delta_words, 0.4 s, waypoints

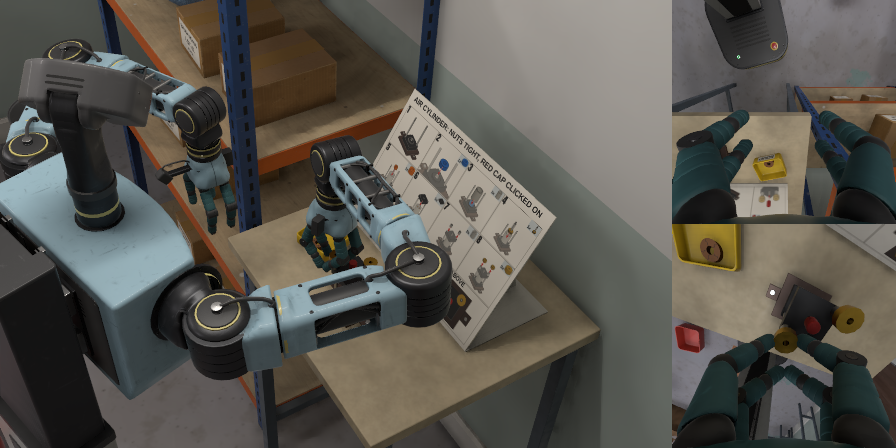R -4 1126 1080, -5 100 -7, 82 0 -58, 19, tips 19 -16 131, 19 20 131, -19 7 127, -19 -7 127. L -221 1095 1177, 0 100 0, -49 0 87, 72, tips 19 44 131, 19 -44 131, -19 -44 131, -19 44 131. Base. Camera 1255, 0 69 72, 100 -1 0

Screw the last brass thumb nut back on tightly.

R right 13 up 6 near 4 ccw 39 open 12t500491500i500508500m500510501r500490501 L right 0 tipaway 0 close 1t500500500i500500500m500500500r500501500 B500500500
